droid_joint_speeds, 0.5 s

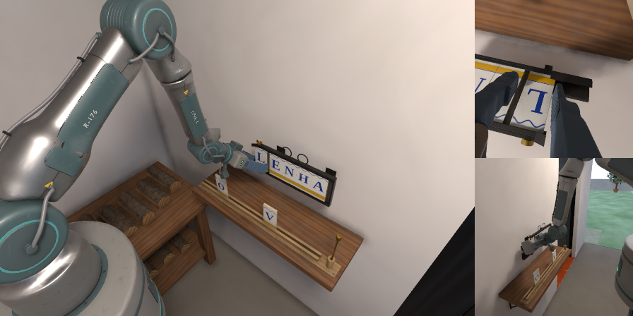R joints -17 54 116 21 -40 -4, 661 138 195, 76 0 -64, 1 100 1, 60. Torso joints 382. Camera 162 -441 840, 46 62 -64, 76 -64 -7

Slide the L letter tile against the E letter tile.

[0.09, 0.00, 0.02, -0.11, -0.01, 0.03, 0.33, 0.000]
